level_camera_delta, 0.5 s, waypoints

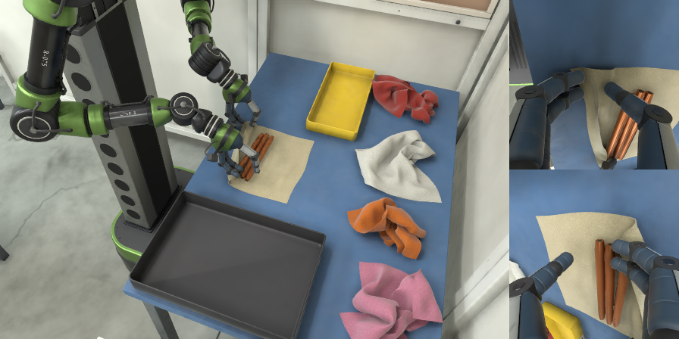R -26 852 740, 44 88 -17, -82 47 32, 45, tips 0 -34 145, 12 29 146, -12 27 145. L -28 871 954, 22 97 -9, 90 -24 -36, 23, tips 0 21 145, 12 -20 147, -12 -19 147. Base. Camera 892, 0 75 66, 100 0 0

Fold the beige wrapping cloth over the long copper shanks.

R501499500500500500509i500507500m500512503 L500500500500500500503t500501500i500494502m500500500 B500500500
